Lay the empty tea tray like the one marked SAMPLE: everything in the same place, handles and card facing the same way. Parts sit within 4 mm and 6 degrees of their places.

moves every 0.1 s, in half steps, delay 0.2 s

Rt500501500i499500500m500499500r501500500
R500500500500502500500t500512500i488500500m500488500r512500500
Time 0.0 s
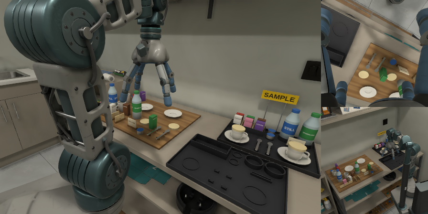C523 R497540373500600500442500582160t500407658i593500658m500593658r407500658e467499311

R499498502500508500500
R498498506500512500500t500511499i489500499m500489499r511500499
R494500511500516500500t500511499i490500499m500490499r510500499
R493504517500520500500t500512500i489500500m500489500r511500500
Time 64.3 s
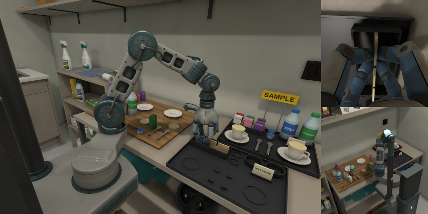C523 R556604404507600497598494518006t500489657i515500657m500514656r487500656e488506397

Rt501506497i490497495m503494497r506497497
Rt501506497i490497495m503494497r506497497
Rt501504498i493498497m502496498r505498498
Rt500501499i498499499m501499499r502499499
Rt500499500i501500500m500501500r499500500
Rt500497500i503500500m500503500r497500500
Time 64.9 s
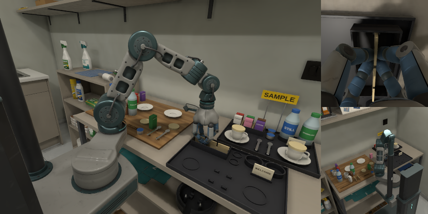C523 R556605403507600497598494518007t500488657i515500657m500515656r487500656e488506397

Rt500495500i505500500m500505500r495500500
Rt500492500i506500500m500507501r493500501
Rm500504501r495500501
Ri501500500m500501501r498500501
R500498500t500499500i499500500
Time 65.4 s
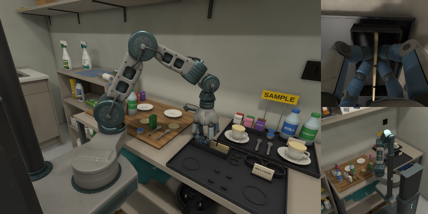C523 R556605403507600497598494518020t500481657i521500657m500521657r481500657e488506397

R500484500
R500468500
R497452501500496500500
R491444503499492502500r499500500
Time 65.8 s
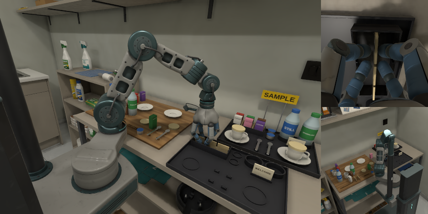C523 R556602403507600497598494518022t500479657i521500657m500521657r480500657e487506397

R473444512499484502500
R453450523499474502500
R431456533501468504500
R416462540503464505500
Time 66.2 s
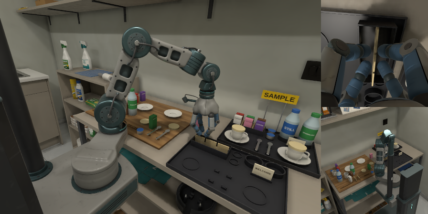C523 R552591405507600498596494527022t500479657i521500657m500521657r479500657e478502397

R408470544503462505500
R401476546503462505500
R399480548503462505500
R401484548501462504500
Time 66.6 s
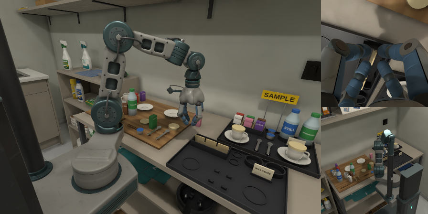C523 R534583414505600500586496551022t500479657i521500657m500521657r479500657e462499396

R399488548501462504500
R398490550499462502500
R398492550499464502500
R398496550499464502500
